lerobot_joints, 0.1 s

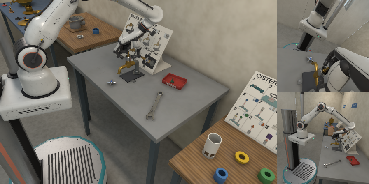R joints -12 40 80 -23 118 164, 538 149 970, -3 1 -100, -97 26 3, 29, tips 23 31 155, 23 100 156, 9 61 102, -14 57 89, -31 56 80. Torso joints 561. Base. Camera 223 -875 1570, 28 73 -62, 94 -33 4
{"j1.pos": -12.1, "j2.pos": 39.9, "j3.pos": 79.9, "j4.pos": -22.9, "j5.pos": 117.7, "j6.pos": 163.9, "grip.pos": 21, "thumb_x.pos": 22.8, "thumb_y.pos": 30.5, "thumb_z.pos": 154.6, "index_x.pos": 23.4, "index_y.pos": 100.2, "index_z.pos": 155.8, "middle_x.pos": 9.2, "middle_y.pos": 61.2, "middle_z.pos": 102.0, "ring_x.pos": -13.9, "ring_y.pos": 57.1, "ring_z.pos": 88.6, "little_x.pos": -30.9, "little_y.pos": 56.1, "little_z.pos": 79.7, "t1.pos": 560.9, "forward.pos": 0.0, "left.pos": 0.0, "turn_left.pos": 0.0}

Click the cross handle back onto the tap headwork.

{"j1.pos": -12.1, "j2.pos": 39.7, "j3.pos": 79.8, "j4.pos": -23.1, "j5.pos": 118.0, "j6.pos": 163.7, "grip.pos": 18, "thumb_x.pos": 23.5, "thumb_y.pos": 33.9, "thumb_z.pos": 154.8, "index_x.pos": 23.1, "index_y.pos": 99.3, "index_z.pos": 155.9, "middle_x.pos": 9.2, "middle_y.pos": 61.8, "middle_z.pos": 104.7, "ring_x.pos": -14.0, "ring_y.pos": 57.5, "ring_z.pos": 91.7, "little_x.pos": -29.9, "little_y.pos": 56.1, "little_z.pos": 81.6, "t1.pos": 561.0, "forward.pos": 0.0, "left.pos": 0.0, "turn_left.pos": 0.0}
